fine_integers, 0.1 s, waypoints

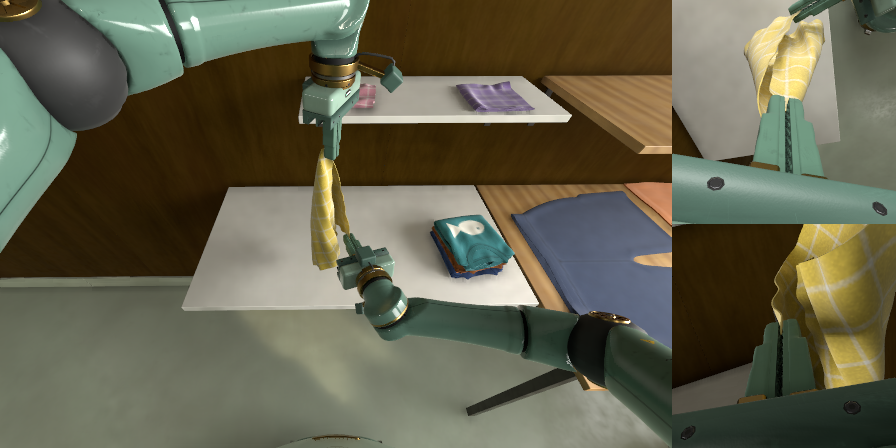R 516 -31 951, 93 31 -19, -31 95 1, 2. L 545 9 1174, 2 3 -100, -91 42 0, 2. Base. Head 0 48. Camera 123 0 1444, 67 0 -74, 0 -100 0
51644,-3058,95117,-2656,17449,2412,194,54476,884,117384,-16734,26159,272,178,0,0,0,16,8363

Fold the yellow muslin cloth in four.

51698,-3945,95635,-3338,17736,2395,0,54520,1194,117325,-14865,27256,238,25,37,-7,-1,-18,8364
